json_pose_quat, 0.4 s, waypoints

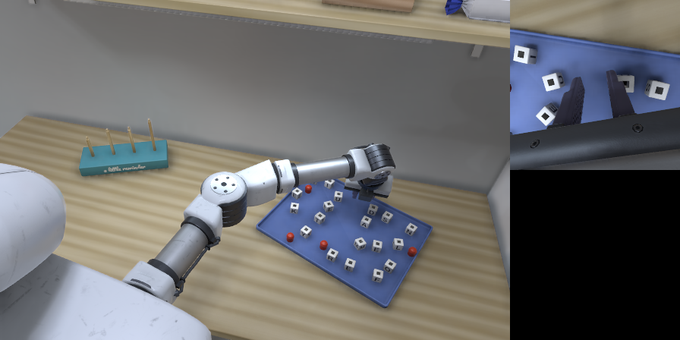R 929 -294 53, 41 5 -91, 9 -100 -1, 29. Base. Camera 91 -289 867, 69 26 -68, 36 -93 2
{"arm": {"position": [0.929, -0.294, 0.053], "rotation": [0.015, -0.977, -0.042, -0.208], "gripper": 0.029}, "base": [0.000, 0.000, 0.000]}

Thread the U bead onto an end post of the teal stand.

{"arm": {"position": [0.933, -0.235, 0.052], "rotation": [0.018, -0.975, -0.069, -0.209], "gripper": 0.032}}
